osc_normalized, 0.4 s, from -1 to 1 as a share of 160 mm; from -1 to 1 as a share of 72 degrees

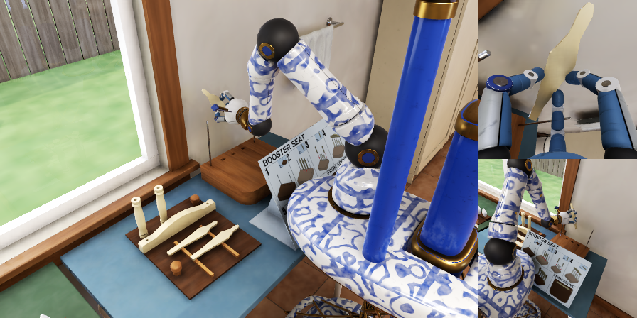R 634 -64 293, 94 -31 -13, -19 -80 57, 31, tips 0 -29 147, 17 11 145, -18 11 145. Base. Camera -248 779 867, 58 -60 -55, -73 -68 -3

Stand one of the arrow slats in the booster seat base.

[0.087, -0.132, -0.477, 0.304, -0.126, 0.084, 0.78, 0.000, 0.000, 0.000, 0.000, 0.000, 0.000, 0.000, 0.000, 0.000, 0.000, 0.000, 0.000]
